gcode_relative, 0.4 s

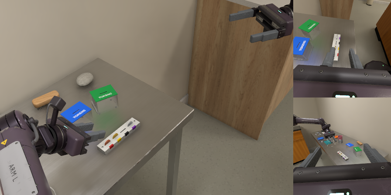R 445 -362 1174, 55 83 -7, 83 -55 1, 110. L 613 73 992, 0 -85 -53, -100 -2 3, 36. Camera 148 393 1597, 49 -56 -67, -76 -65 -1

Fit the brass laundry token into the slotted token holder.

T1 G91 G1 X0.0 Y-0.3 Z-0.1
T2 G91 G1 X22.9 Y-51.3 Z-56.4 A3.2 B-1.1 C-0.9 S35.9
